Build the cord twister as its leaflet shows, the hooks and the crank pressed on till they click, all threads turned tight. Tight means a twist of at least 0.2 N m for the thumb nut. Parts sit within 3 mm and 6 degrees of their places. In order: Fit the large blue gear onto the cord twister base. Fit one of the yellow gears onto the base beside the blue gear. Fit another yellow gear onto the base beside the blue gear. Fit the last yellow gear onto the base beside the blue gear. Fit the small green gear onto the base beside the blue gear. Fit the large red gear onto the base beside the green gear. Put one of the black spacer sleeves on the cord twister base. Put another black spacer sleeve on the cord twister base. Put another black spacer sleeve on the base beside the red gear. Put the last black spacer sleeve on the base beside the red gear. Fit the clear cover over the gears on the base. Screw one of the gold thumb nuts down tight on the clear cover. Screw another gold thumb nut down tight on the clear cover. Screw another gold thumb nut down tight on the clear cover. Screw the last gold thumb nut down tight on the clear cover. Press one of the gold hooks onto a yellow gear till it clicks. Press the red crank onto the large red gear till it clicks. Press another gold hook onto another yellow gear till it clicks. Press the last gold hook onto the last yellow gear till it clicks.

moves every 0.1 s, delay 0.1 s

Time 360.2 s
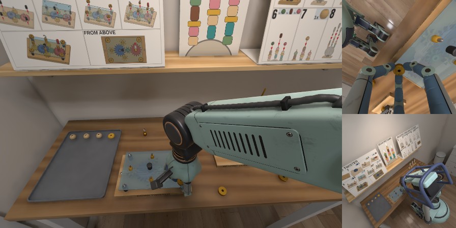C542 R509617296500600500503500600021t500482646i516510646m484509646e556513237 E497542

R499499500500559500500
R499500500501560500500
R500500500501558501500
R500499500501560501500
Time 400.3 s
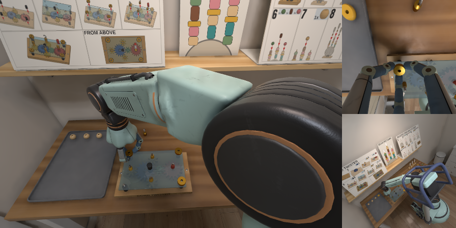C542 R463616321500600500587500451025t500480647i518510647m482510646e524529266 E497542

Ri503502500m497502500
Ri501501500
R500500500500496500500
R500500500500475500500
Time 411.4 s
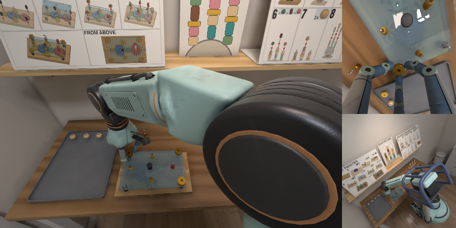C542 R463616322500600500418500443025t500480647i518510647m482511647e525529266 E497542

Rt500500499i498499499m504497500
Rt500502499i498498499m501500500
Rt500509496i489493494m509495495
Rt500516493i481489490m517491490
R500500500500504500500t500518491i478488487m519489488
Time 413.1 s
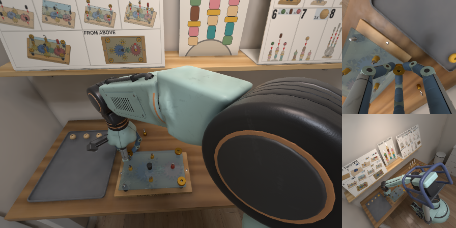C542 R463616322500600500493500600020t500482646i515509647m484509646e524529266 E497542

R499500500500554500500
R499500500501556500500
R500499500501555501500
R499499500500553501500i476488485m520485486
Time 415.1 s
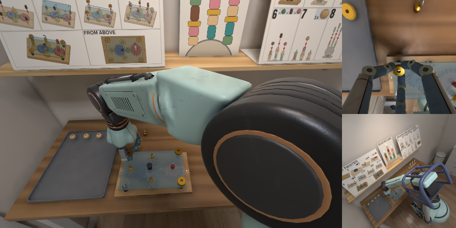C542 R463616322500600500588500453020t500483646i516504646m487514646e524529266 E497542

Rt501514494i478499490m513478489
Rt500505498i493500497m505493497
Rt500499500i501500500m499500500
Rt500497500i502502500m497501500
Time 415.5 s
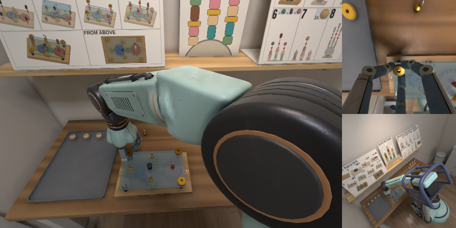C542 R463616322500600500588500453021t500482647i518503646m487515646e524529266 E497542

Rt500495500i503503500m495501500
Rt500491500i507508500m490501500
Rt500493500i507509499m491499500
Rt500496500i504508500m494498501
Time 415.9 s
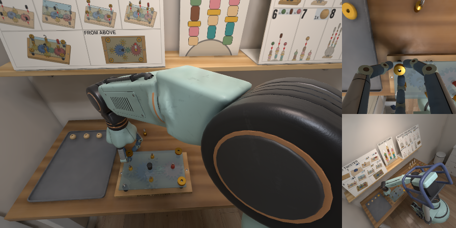C542 R463616322500600500588500453034t500475647i523508647m480516646e524529266 E497542

Ri500504500
hold
R500498500m500499500
R500492500
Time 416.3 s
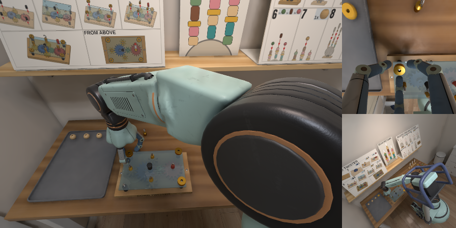C542 R463616322500600500588500453040t500473647i525514646m476515647e524529266 E497542

R502485499
R513479496500496500500
R526477493500490500500
R542481489500484499500
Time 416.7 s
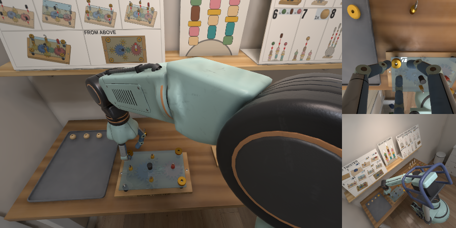C542 R467609320500600500590500457040t500472647i524514646m476514647e527527264 E497542

R553489485500480498500
R559495483500479498500
R560499482499479498500
R561501482499479498500
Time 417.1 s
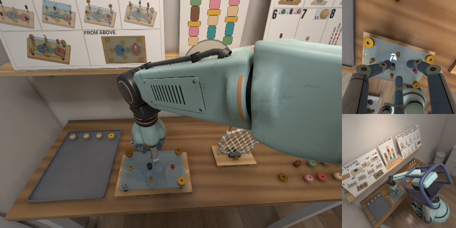C542 R490605314501600501599499485039t500472647i524514646m476514647e542518253 E497542

R558502483500480497500
R558504484500480497500
R558505486499480497500
R559506487499480497500
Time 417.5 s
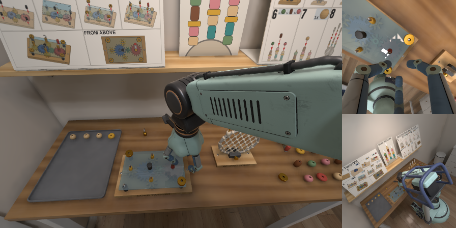C542 R515606307503600502599497516039t500472647i524514646m476514647e555513239 E497542

R560507488499480497500
R559508490499481497500
R555508493499483496500
R554508495498483496500
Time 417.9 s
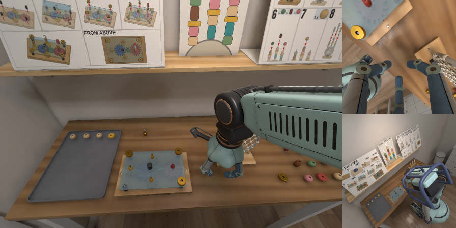C542 R540610302505600502590495543039t500472647i524514646m476514647e557511225 E497542

R555508497498483497500
R555509500498483497500
R556509502498483497500
R558509503498482497500
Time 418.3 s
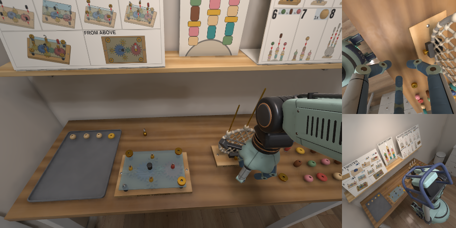C542 R563613301507600502576494565039t500472647i524514646m476514647e552511223 E497542

R558510505498482497500
R556510506498483497500
R553509506498485498500
R543507505498488498500
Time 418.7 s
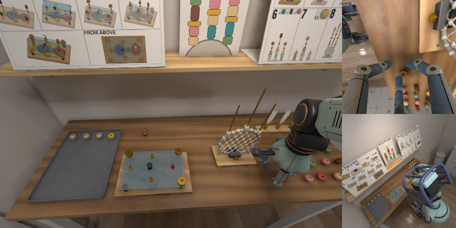C542 R588617303509600501556494583039t500472647i524514646m476514647e549512233 E497542

R531505504499491498500
R519503503499494498500
R509501502
R503500501500499499500
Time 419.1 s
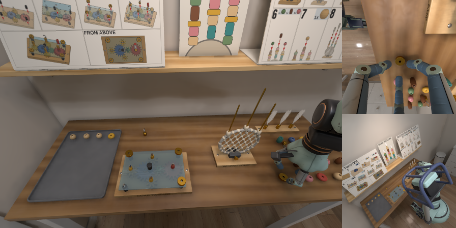C542 R599619304510600501546495589039t500472647i524514646m476514647e552513241 E497542

hold
R501501500
hold
hold
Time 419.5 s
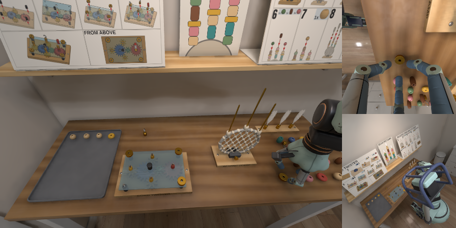C542 R600619304511599501545495589039t500472647i524514646m476514647e553514241 E497542

hold
R497507501
R495514501
R496517501
R498516501
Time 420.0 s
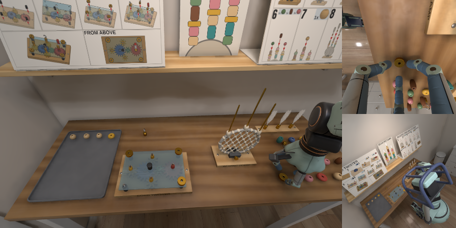C542 R599623305511599501545495589039t500472647i524514646m476514647e554514243 E497542

R499511500
hold
hold
hold
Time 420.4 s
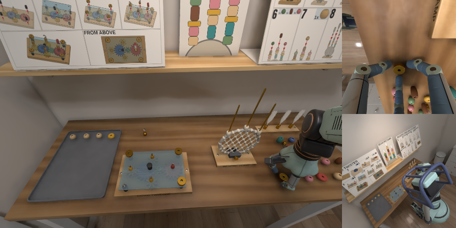C542 R598627305511599501545495589039t500472647i524514646m476514647e554514245 E497542

Rt500505500i496498500m505497500
hold
Rt500505500i496498500m505497500
Rt500505500i496498500m505497500
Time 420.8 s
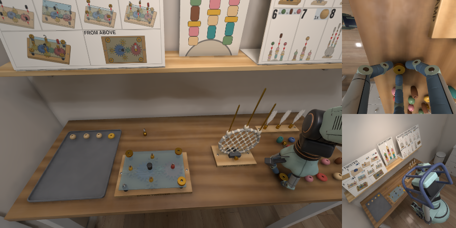C542 R598627305511599501545495589031t500477647i521512646m480512647e554514245 E497542

Rt500505500i496498500m505497500
Rt500505500i496498500m505497500
Rt500499500i496498500m501499499
Rt500503498i497498498m505497497
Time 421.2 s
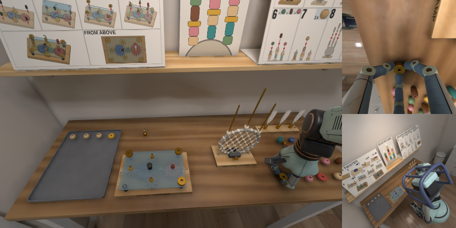C542 R598627305511599501545495589024t500481647i518511647m483510648e554514245 E497542

Rt500508497i492495496m510494495
Rt500511495i489494494m513492493
R500499500t500508497i491495496m510494495
R500491500
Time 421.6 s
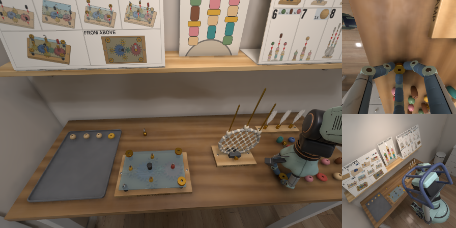C542 R598627305511599501545495589022t500482646i518510646m485510646e554514245 E497542

R497483500500498500500
R485481499498487500500m509493496
R472483497496476501500
R462485496495468501500
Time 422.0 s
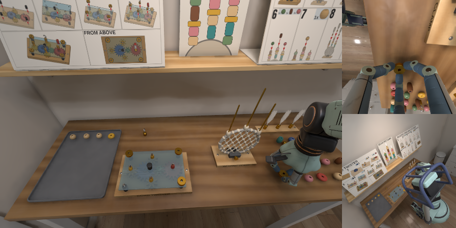C542 R592619304510599500528497596022t500481646i518509646m485510647e551513238 E497542

R458488495495463501500t500509496i489495495m510492494
R456490495495461502500t500510495i488495494m512491493
R456491494495461503500t500511495i486494493m513491492
R456492494495460503500m513491493
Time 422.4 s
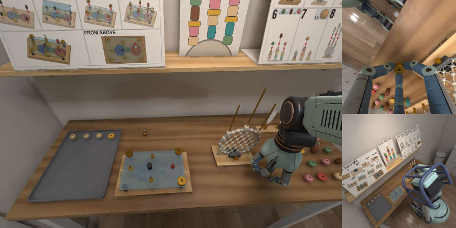C542 R573614302509600499472504596021t500482646i517510646m485509647e550511228 E497542

R457492495496460503500i487493494
R456492495496460503500
R456492495496461503500
R456493496496460504500
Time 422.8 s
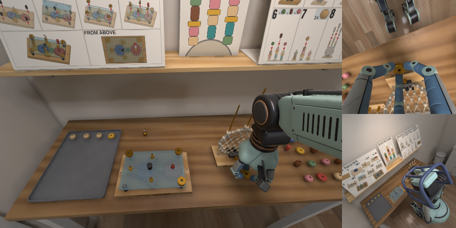C542 R557611300508600498427507568021t500482646i517510646m485509646e552511224 E497542

R456493497496461504500
R456493498496461504500
R457494497497461504500
R457495498497461504500
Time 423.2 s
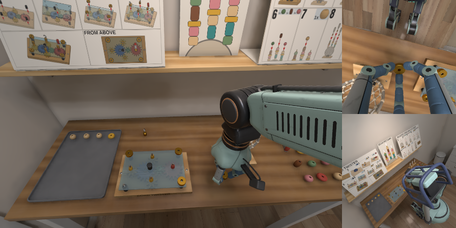C542 R536608298505600496400505509021t500482646i517510646m485509646e558511225 E497542

R456495498497461504500
R456495498498461505500
R456495498498460505500
R456496498498461504500
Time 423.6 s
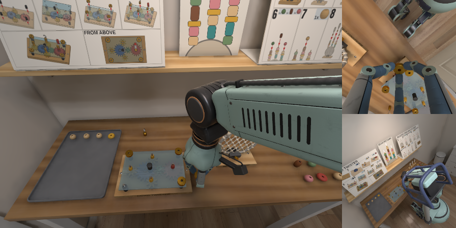C542 R519606297502600495409500458021t500482646i517510646m485509646e559512230 E497542

R456497498498461504500
R457498498498461505500
R457498498499461505500
R456500498499461505500
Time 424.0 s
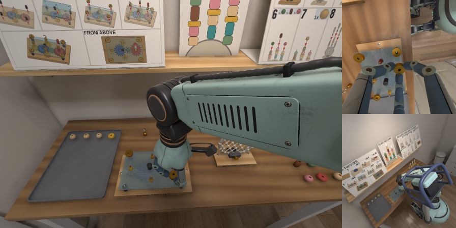C542 R501604296500600493448495415021t500482646i517510646m485509646e555513238 E497542

R455501498499461505500
R456503498499461505500
R457504497500461506500
R458507498500463506500
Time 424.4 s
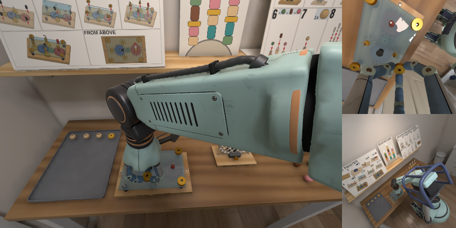C542 R479605294498600492513492401021t500482646i517509646m485509646e545516248 E497542

R461509498500466505500
R469512499500473504500m512490493
R479512499501482503500
R490509500501491502500
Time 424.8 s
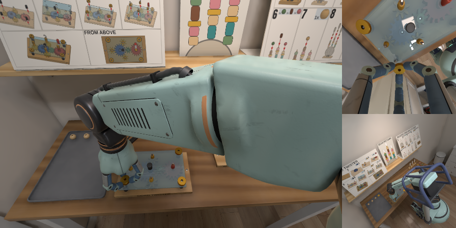C542 R466609294496599491550494414021t500482646i517509646m485509646e537519253 E497542

R497505500500497501500t500509496i489495495m510492495
R500503500t500507497i491496496m508493496
hold
hold
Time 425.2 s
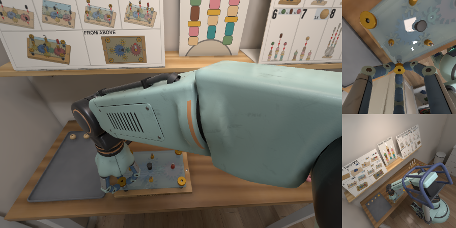C542 R464611294495599491554495416022t500481646i517510646m484509647e535520254 E497542

Rt500508497
hold
hold
R500503500
